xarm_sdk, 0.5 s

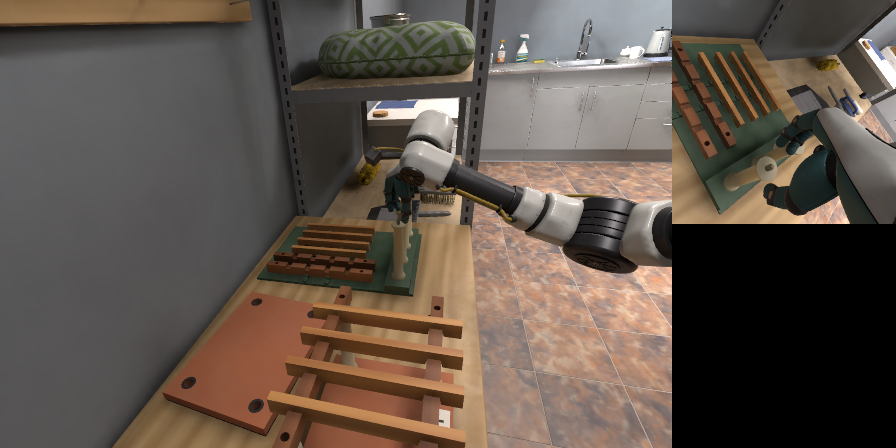R 468 -640 209, 0 0 -100, 42 -91 0, 44, tips 15 17 125, 24 77 125, 6 76 125, -10 40 66, -21 39 59. Base. Camera 441 99 583, 20 -86 -47, -98 -19 -9
arm.set_servo_cartesian([467.9, -639.5, 209.3, 179.8, 0.2, 24.6])
arm.set_gripper_position(391)
arm.move_thumb(15.0, 17.3, 124.6)
arm.move_index(23.8, 76.8, 125.2)
arm.move_middle(5.9, 76.1, 124.9)
arm.move_ring(-9.9, 40.3, 65.9)
arm.move_little(-21.0, 39.4, 59.2)
base.move(0.0, 0.0, 0.0)

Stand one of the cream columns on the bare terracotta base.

arm.set_servo_cartesian([467.5, -641.7, 154.7, 179.9, -0.1, 24.7])
arm.set_gripper_position(393)
arm.move_thumb(15.2, 17.1, 124.7)
arm.move_index(23.8, 76.9, 125.0)
arm.move_ring(-9.8, 40.5, 66.2)
arm.move_little(-21.5, 39.6, 59.0)
base.move(0.0, -0.2, 0.0)
